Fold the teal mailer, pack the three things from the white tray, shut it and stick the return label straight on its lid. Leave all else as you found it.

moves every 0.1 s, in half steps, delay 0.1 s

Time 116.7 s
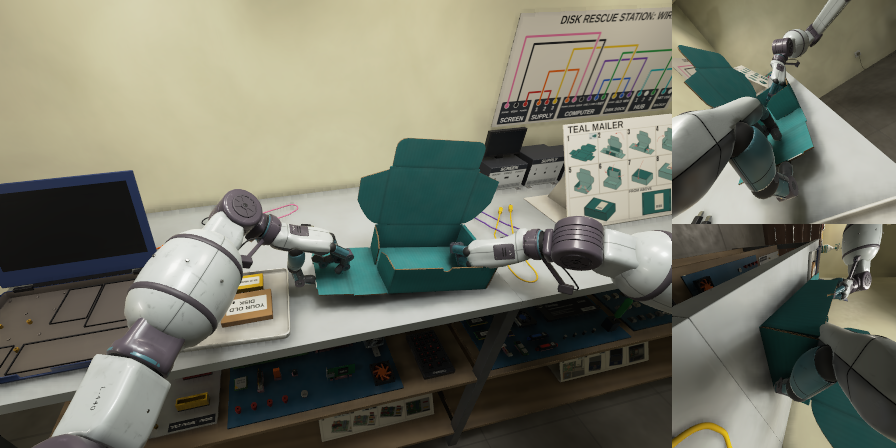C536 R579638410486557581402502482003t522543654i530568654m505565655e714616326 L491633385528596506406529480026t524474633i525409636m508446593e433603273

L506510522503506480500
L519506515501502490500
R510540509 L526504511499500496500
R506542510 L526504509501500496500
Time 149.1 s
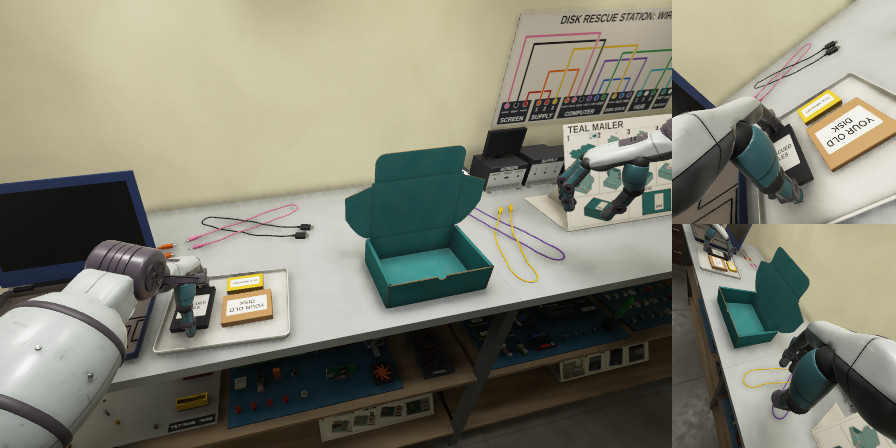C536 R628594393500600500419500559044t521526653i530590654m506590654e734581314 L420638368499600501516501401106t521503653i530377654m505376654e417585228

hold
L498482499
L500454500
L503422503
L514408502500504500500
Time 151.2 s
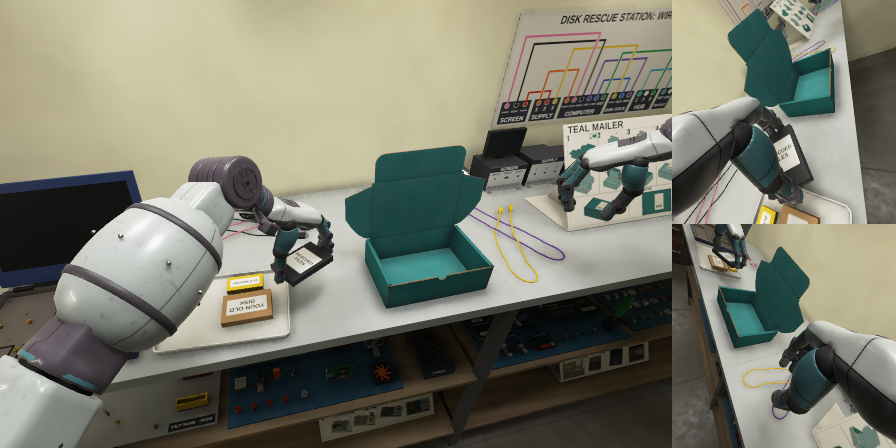C536 R628594393500600500419500559044t521526653i530590654m506590654e734581314 L483613377500600500428500431107t520504653i530377655m506376655e424586259

L613496525498530499500e538506581
L613498527501526498500e541506578
L612500529501524498500e545504579
L610502528500520500500e549502580
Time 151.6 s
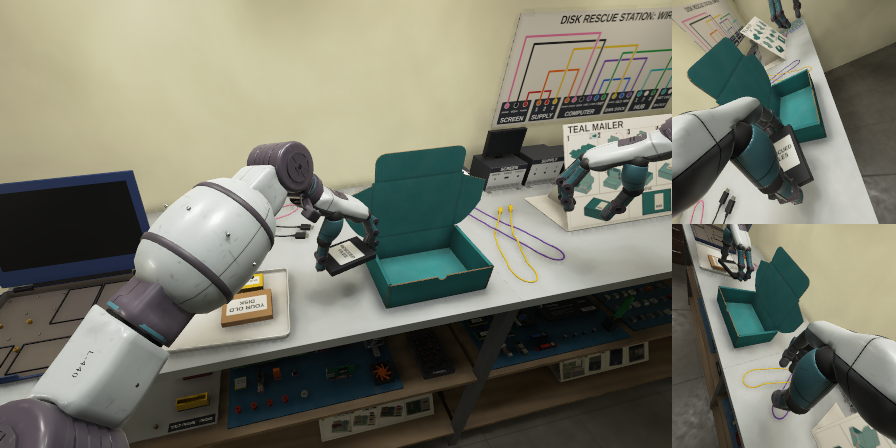C536 R628594393500600500419500559044t521526653i530590654m506590654e734581314 L506612382500600500414500448107t520504653i530377655m506376655e432587276

L610504530500518500500e553504579
L612502531501518498500e556502575
L612504531501518498500
L608506530502518501500
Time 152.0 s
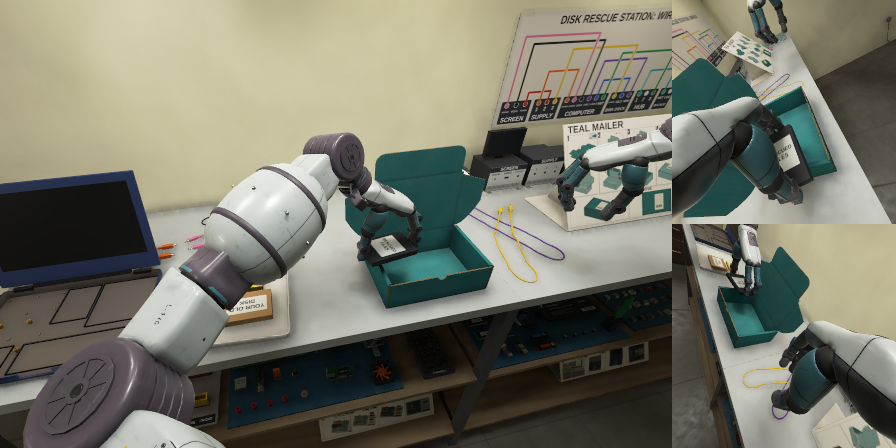C536 R628594393500600500419500559044t521526653i530590654m506590654e734581314 L529613388500600499408500461107t520504653i530377655m506376655e443588293

L596526526502516501500
L577548521500512500500
L544574512501508498500e526532519
L517584505t502474501
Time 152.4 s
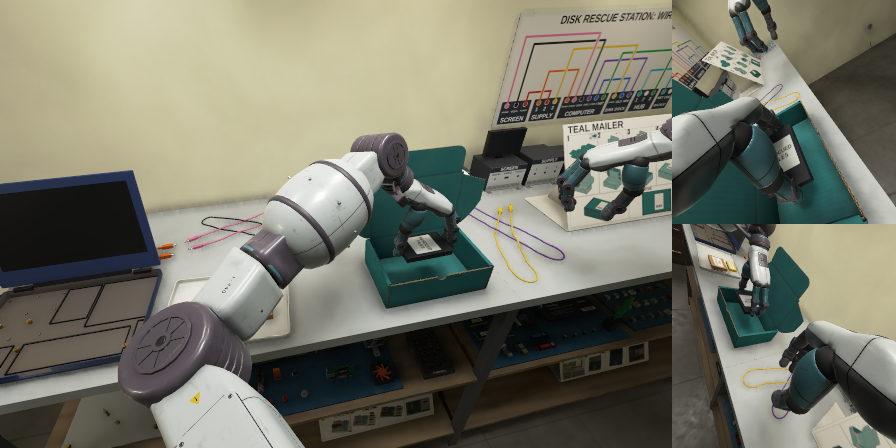C536 R629594393500600500419500559044t521526653i530590654m506590654e734581314 L549619393500600499404499472107t520504653i530377655m506376655e455591306

L501580498
L497566497
L498546499
R502500501 L500530500
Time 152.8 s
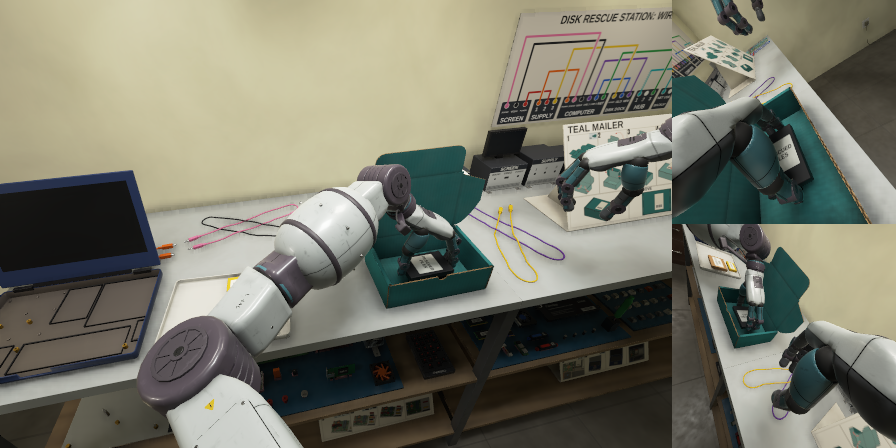C536 R628594393500600500419500559044t521526653i530590654m506590654e734581314 L550635394500600500404500474106t521503653i530377655m506376655e456599305

L501514498
hold
L500500500
hold
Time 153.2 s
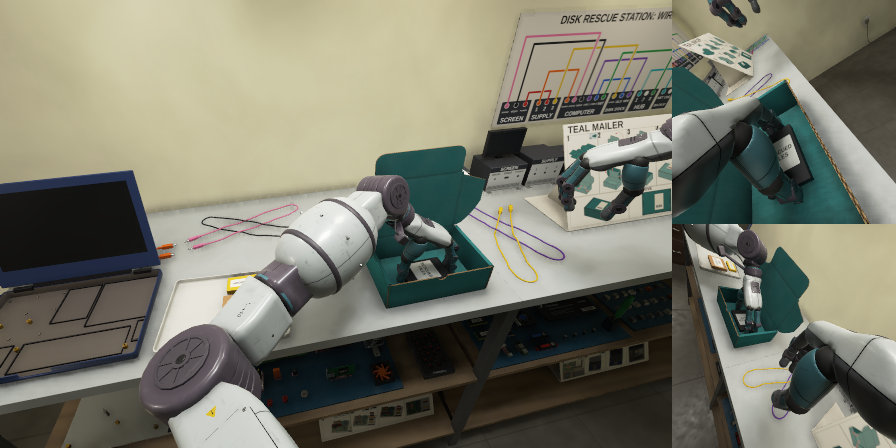C536 R628594393500600500419500559044t521526653i530590654m506590654e734581314 L551639394501600500404501473106t521503653i530377655m505376654e456601304

L500502500499500502500t501481502i499514502m500505500
Lt500494501i500505501m500502500
Lt500501500i500499500m500499500
hold
Li500499500m500499500
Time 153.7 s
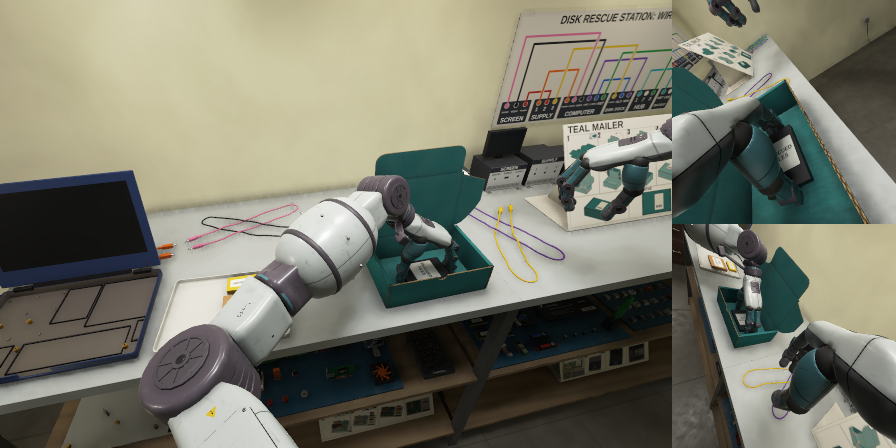C536 R628594393500600500419500559044t521526653i530590654m506590654e734581314 L551639394500600500404501473110t521506653i530375655m505375654e456601304

Lt500500501i500499500m500498500
Lt500502501i500498500m500496501
Lt501508498i500497499m500494500
Li500497499m500494500
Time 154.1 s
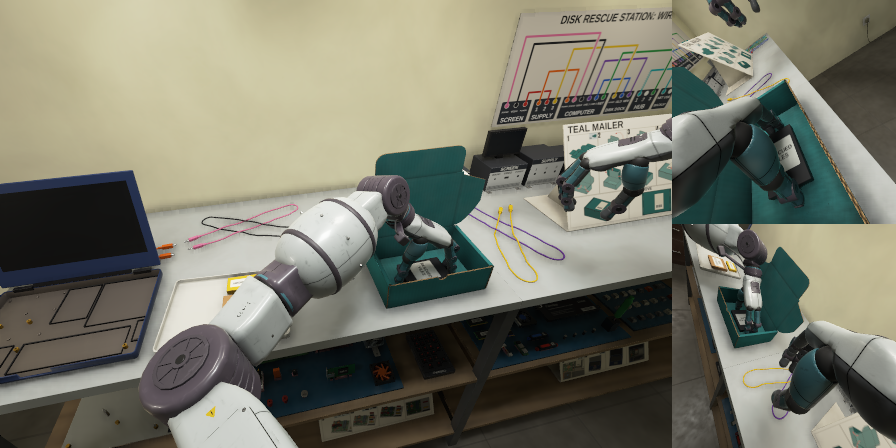C536 R628594393500600500419500559044t521526653i530590654m506590654e734581314 L551639394500600500404500473115t521508653i530372654m505373655e456601304

Lt501505499m500495500
Lt500501500
Li499496498m501498500
Li499495498
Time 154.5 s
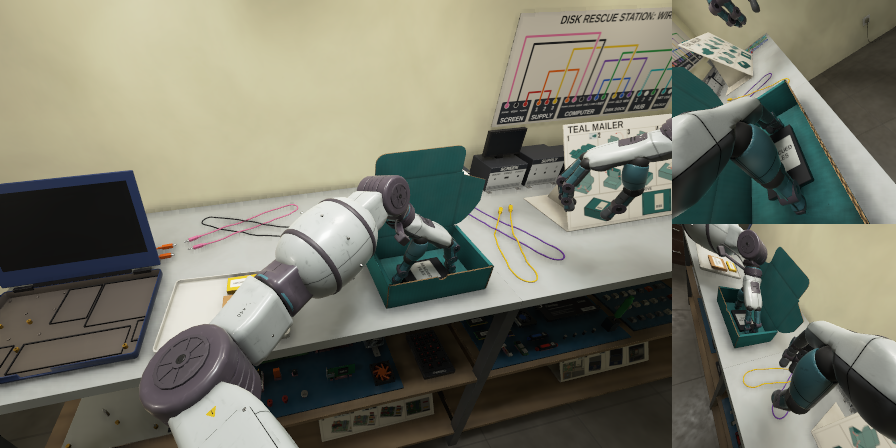C536 R628594393500600500419500559044t521526653i530590654m506590654e734581314 L551639394500600500404500473119t522514652i530374655m505368655e456601304

Li500494498m501500500
Li500494498
Li500496499m500501500
Li500501500m500502500
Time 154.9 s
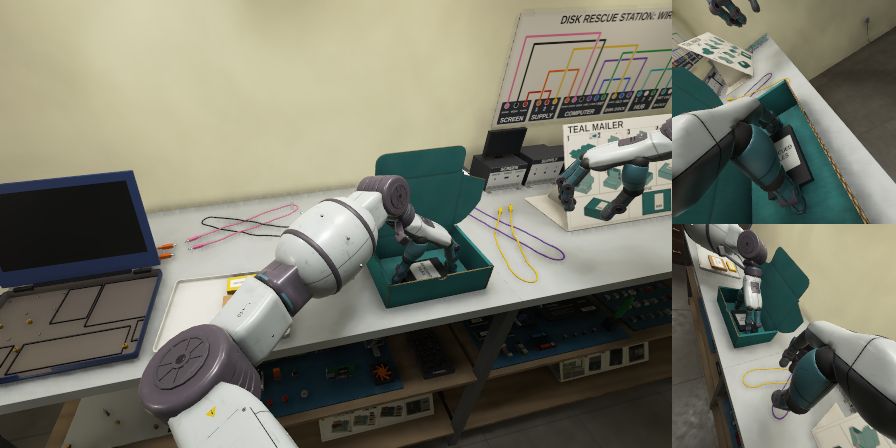C536 R628594393500600500419500559044t521526653i530590654m506590654e734581314 L551639394500600500404500473119t521514652i530369653m506367654e456601304

hold
hold
Lm500503500
hold
Lm500503501
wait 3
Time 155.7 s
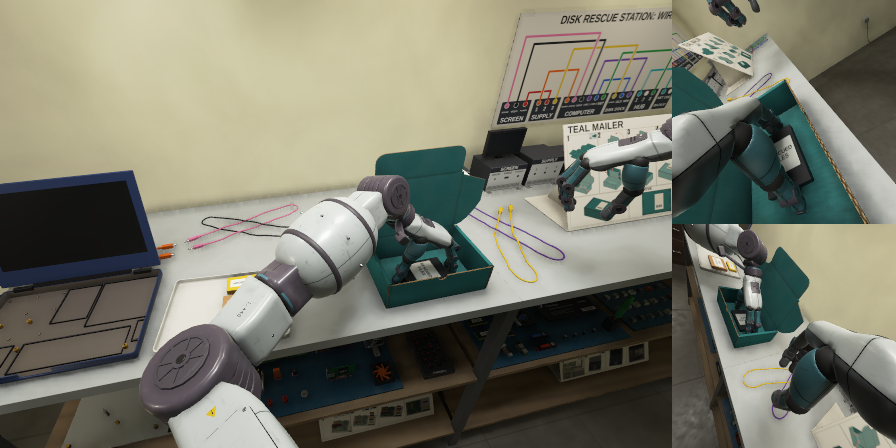C536 R628594393500600500419500559044t521526653i530590654m506590654e734581314 L551639394500600500404501473119t521514652i530371653m506369655e456601304

hold
hold
hold
hold
hold
Lm499502500
hold
hold
Lm500502500
hold
hold
Lm500502501
hold
hold
hold
hold
Lm500501500
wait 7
Lm501501500
hold
hold
L500494500m500501501
L500458500e498472506
L499416502e499452510
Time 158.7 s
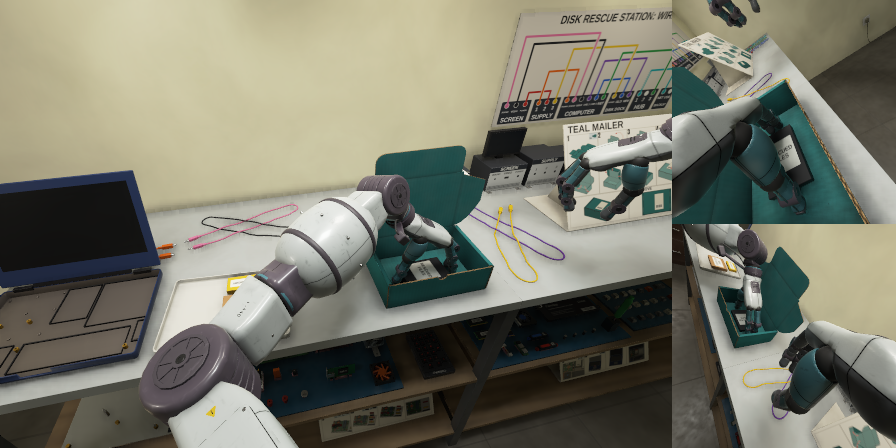C536 R628594393500600500419500559044t521526653i530590654m506590654e734581314 L551638394500600500404500473119t521514652i530371653m506371655e456601304

L500390500m500499499e501444513
L493394496e500450508
L465412490e484458491
L434436484500498500500e466470472
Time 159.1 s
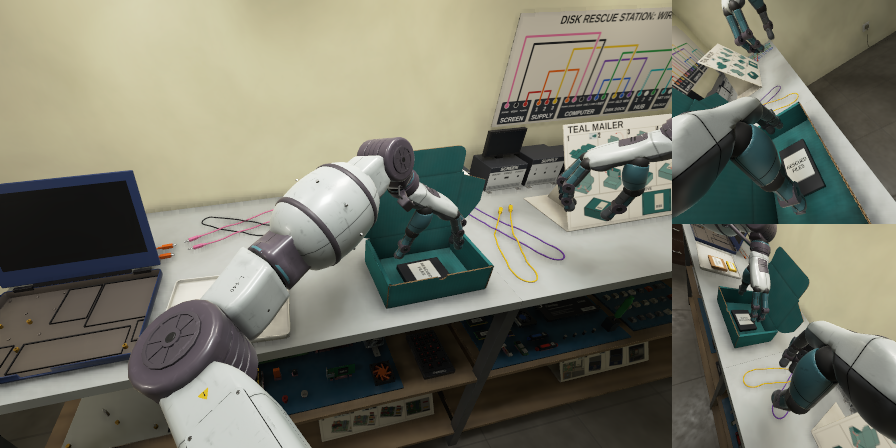C536 R629594393500600500419500559044t521526653i530590654m506590654e734581314 L550617393500600500404500473119t521514652i530370653m506370654e456591306

L411468476e452488454
L400490473e447496444
L396502471498498499500
L396504471
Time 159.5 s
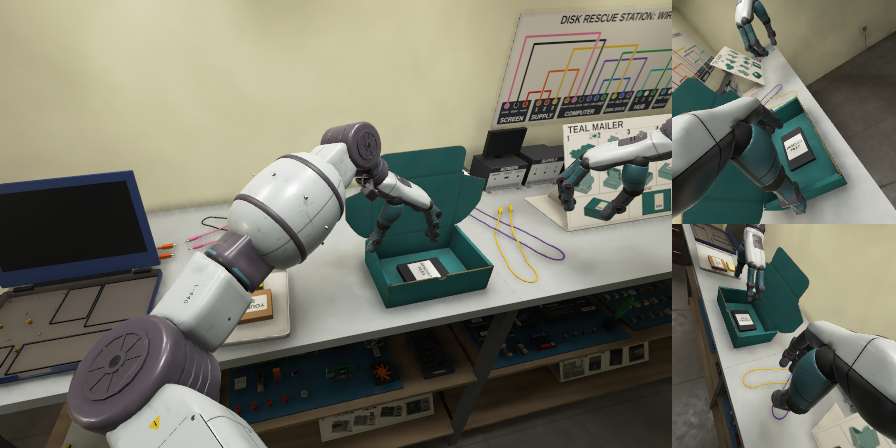C536 R628594393500600500419500559044t521526653i530590654m506590654e734581314 L531611388500600501404500472119t521514652i530370653m506370654e447587298

L396504471
L396506471498498501500e458500441
L395504473498496501500e459498437
L395504473500492500500e461496438
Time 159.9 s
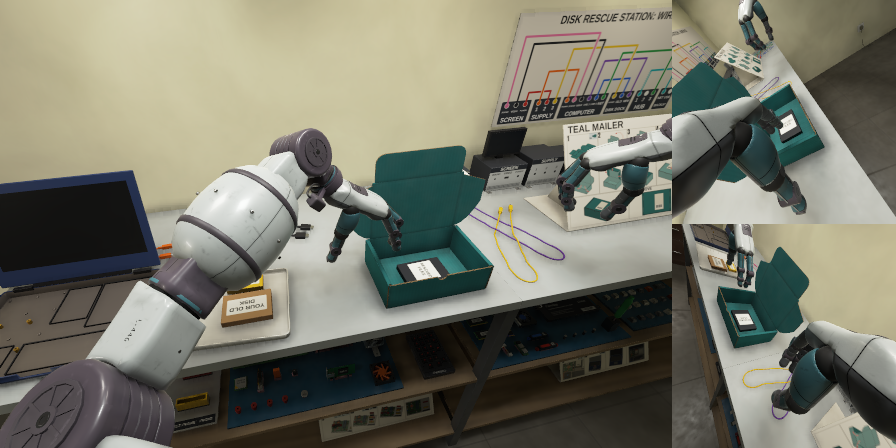C536 R628594393500600500419500559044t521526653i530590654m506590654e734581314 L510612382500600500404500471119t521514652i530370653m506370654e437589285

L395508473500488500500e461498431
L395510473498484501500e464496434
L395510475498478501500e467496433
L396512478500474500500e469498431
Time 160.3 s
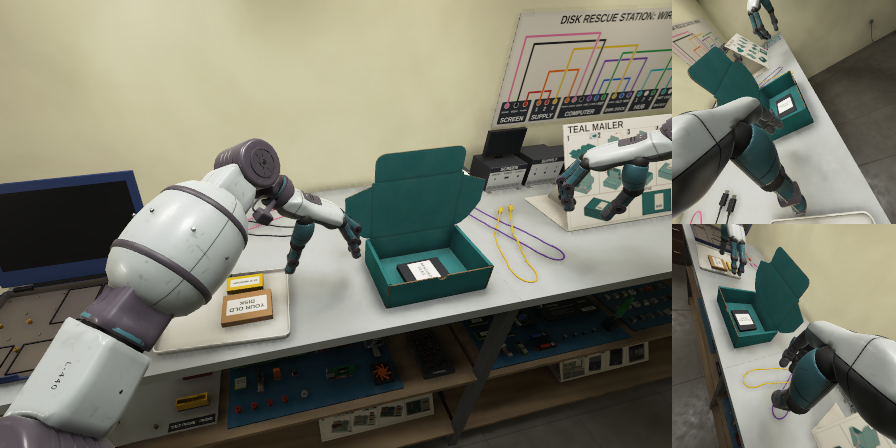C536 R628594393500600500419500559044t521526653i530590654m506590654e734581314 L488613377500600500408500462119t521514652i530370653m506370654e429588271

L396514478500470500500e471496430
L394516477499466502500e473492431
L394514479499464502500
L398514478500466500500
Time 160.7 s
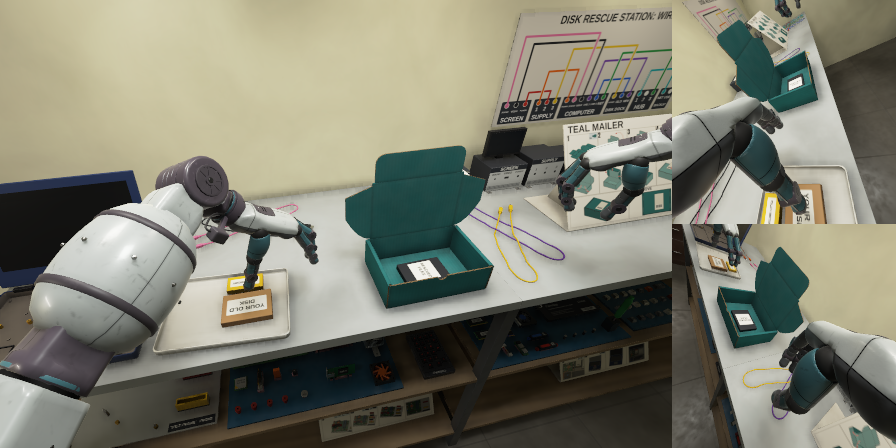C536 R628594393500600500419500559044t521526653i530590654m506590654e734581314 L466616372500600500418500442119t521514652i530370653m506370654e423587257

L410514482500470500500
L428512484501476502500
L458506493501486502500
hold
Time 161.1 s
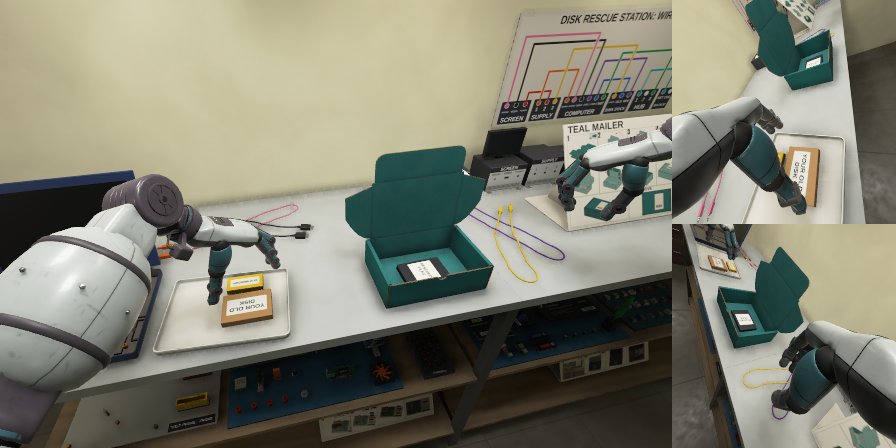C536 R628594393500600500419500559044t521526653i530590654m506590654e734581314 L449618369500600500431500427119t521514652i530370653m506370654e420587245

hold
L502500501500500500500
L500502500500502500500t500498501i500501501m500502501
L500508500500510500500
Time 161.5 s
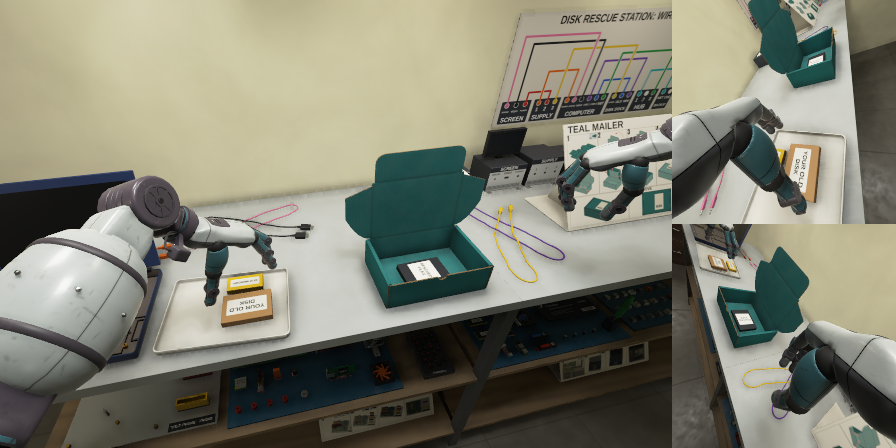C536 R629594393500600500419500559044t521526653i530590654m506590654e734581314 L449618369500600500432500427119t521514652i530370653m506370654e419587244

L500514500500520500500m500501500
L500520500500530500500e506504524
L500524500500536500500e508506531
L500524500500540500500e510510532
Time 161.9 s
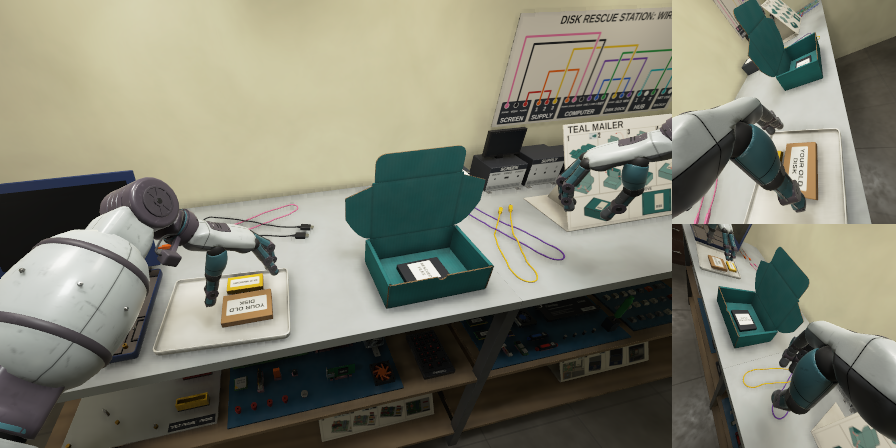C536 R628594393500600500419500559044t521526653i530590654m506590654e734581314 L448622369500600500421500439119t521512652i530371654m506371654e420588246

L500526500498540499500e512512539
L500526500498540499500
L500524500498538499500
L500522500499534502500
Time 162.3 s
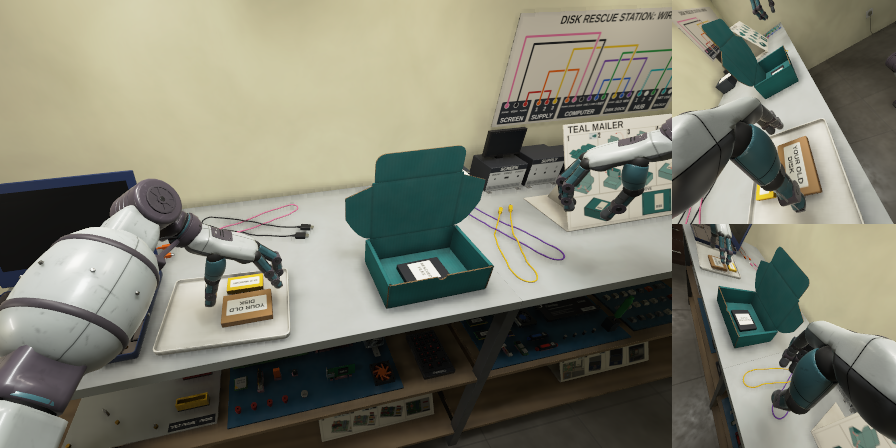C536 R628594393500600500419500559044t521526653i530590654m506590654e734581314 L449627369501600500407501464119t521512652i530371654m506371654e422590253

L502520501499528502500
L502528501
L500538500498506499500
L499544498
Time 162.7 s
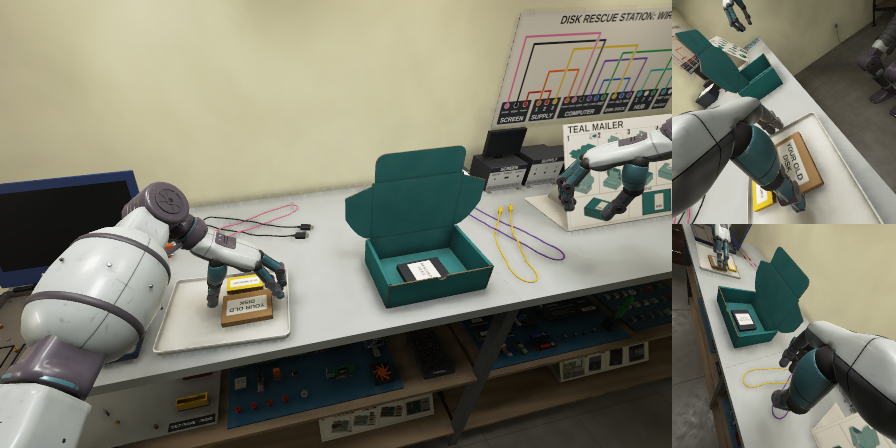C536 R629594393500600500419500559044t521526653i530590654m506590654e734581314 L449632369500600500402500479119t521512652i530371654m506371654e425593259

L500542500500500500500
L500526500
hold
hold
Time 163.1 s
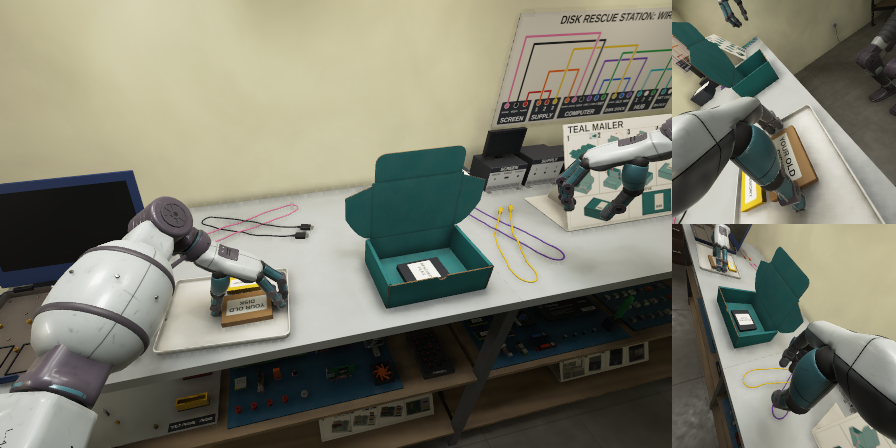C536 R628594393500600500419500559044t521526653i530590654m506590654e734581314 L449638369501600500402501479119t521512652i530372654m506371654e425596259

hold
Lt500496501i500503501m500503501
Lt500492501i500507501m500507501
Lt500489501i500510501m500510501
Lt500501500i500510500m500513501
Lt500504500i500498500m500513501
